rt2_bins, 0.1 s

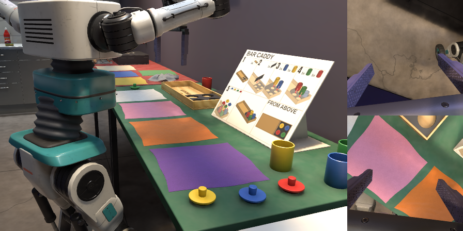R 432 -94 215, 0 0 -100, 0 -100 0, 128. L 276 550 210, 0 0 -100, 0 -100 0, 128. Base. Camera -527 -916 361, 74 61 -29, 64 -77 1

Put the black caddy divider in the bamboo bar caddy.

0 128 128 128 128 128 128 0 128 128 128 128 128 128 0 127 128 127
